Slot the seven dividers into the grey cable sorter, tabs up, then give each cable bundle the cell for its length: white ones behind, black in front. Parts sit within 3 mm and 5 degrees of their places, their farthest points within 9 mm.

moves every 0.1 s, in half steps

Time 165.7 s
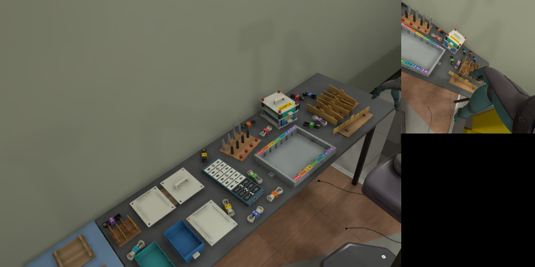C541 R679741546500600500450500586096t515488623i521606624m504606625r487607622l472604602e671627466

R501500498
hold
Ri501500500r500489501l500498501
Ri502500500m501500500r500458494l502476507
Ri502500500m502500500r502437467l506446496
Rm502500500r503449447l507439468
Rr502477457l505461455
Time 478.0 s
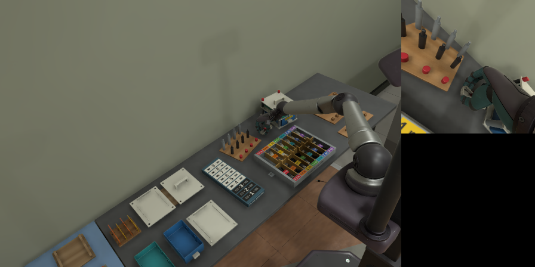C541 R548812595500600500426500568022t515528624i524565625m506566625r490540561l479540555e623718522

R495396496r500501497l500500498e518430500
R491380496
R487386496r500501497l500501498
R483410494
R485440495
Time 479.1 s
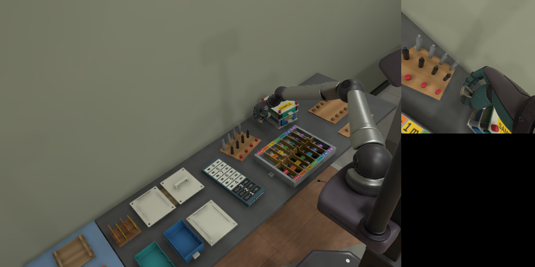C541 R545790595500600500426500568022t515528624i524565625m506566625r490542556l478542551e625701521

B509501500
B522501500
B534501500
B537501500
B530500500
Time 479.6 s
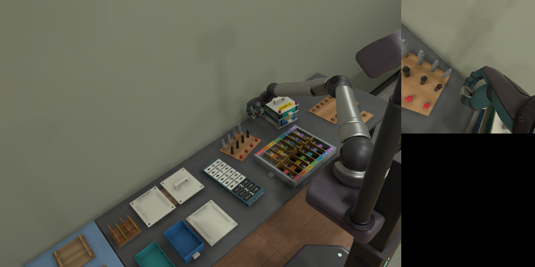C541 R536790606500600500426500568022t515528624i524565625m506566625r490542556l478542551e617702531

B514500500
hold
hold
R500496496
hold
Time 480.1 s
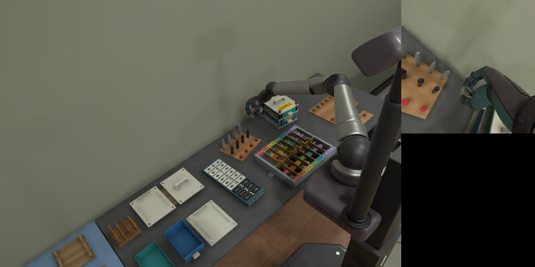C541 R536789606500600500426500568022t515528624i524565625m506566625r490542556l478542551e616701533

hold
hold
hold
hold
hold
R497518496
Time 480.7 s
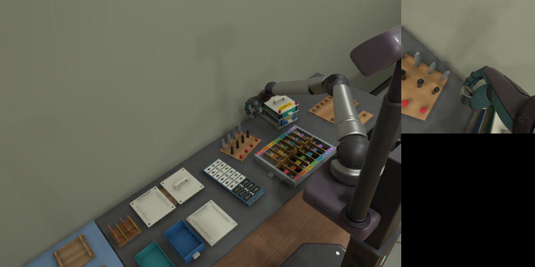C541 R535790607500600500426500568022t515528624i524565625m506566625r490542556l478542551e615701533

R495542496
R495578496
R495598496
R497594496
R497572496
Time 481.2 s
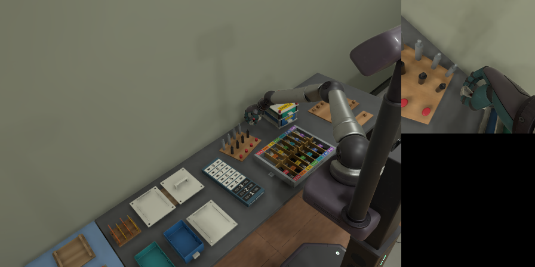C541 R534805606500600500426500568022t515528624i524565625m506566625r490542556l478542551e612710534

R501544498
hold
Rt503523492m499489496r500501500
hold
hold
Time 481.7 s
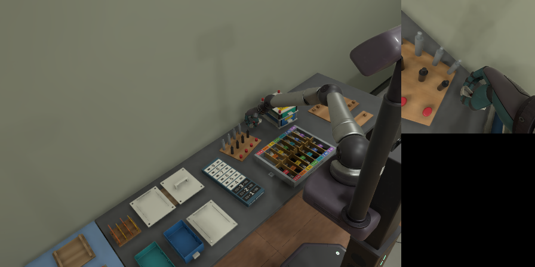C541 R534809606500600500426500568022t516528624i524565626m506566625r490543556l478542551e611714534

hold
R500508496
R500516496
R500528496
R501532498
